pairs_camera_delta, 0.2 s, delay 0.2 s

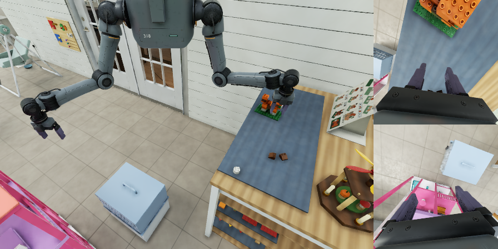R -739 64 1037, 2 72 70, 100 3 -6, 94. L 509 -75 1050, 2 71 70, 95 19 -23, 49. Base. Camera 1698, -2 -72 -70

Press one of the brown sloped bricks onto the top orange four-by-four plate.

R: position x=+0 y=+0 z=+0 | L: position x=+1 y=+82 z=-49 rotation rx=-0.7 ry=-7.7 rz=-7.8
